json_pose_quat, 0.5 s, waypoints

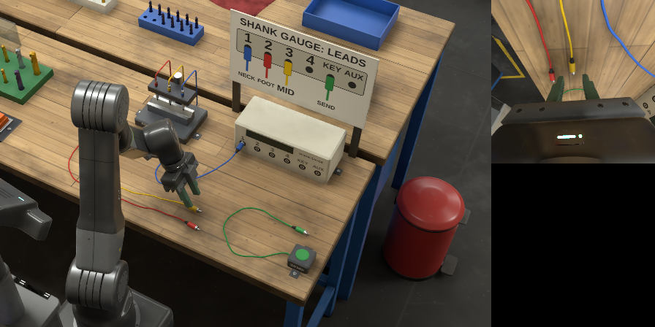R 452 -16 56, 3 -35 -94, 100 6 0, 35. Base. Camera -574 -675 1629, 58 28 -76, 47 -88 3
{"arm": {"position": [0.452, -0.016, 0.056], "rotation": [0.130, 0.674, 0.718, -0.119], "gripper": 0.035}, "base": [0.000, 0.000, 0.000]}

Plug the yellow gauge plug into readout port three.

{"arm": {"position": [0.451, -0.014, 0.016], "rotation": [0.126, 0.681, 0.711, -0.120]}}
